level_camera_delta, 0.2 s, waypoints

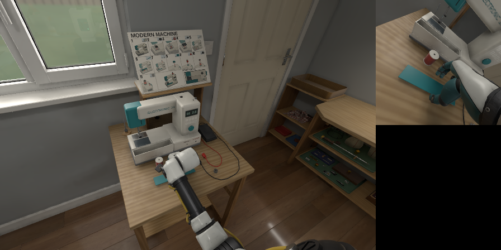R -40 659 501, -1 100 3, -38 -3 92, 56, tips 15 11 124, 24 82 125, 6 82 125, -10 40 66, -21 39 59. Base. Head -33 34. Camera 1415, 2 61 79, 100 -4 0

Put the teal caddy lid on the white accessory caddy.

R500514500500500500499t500500500i500500500m500500500r500500500l501500499 B500500500 E501500
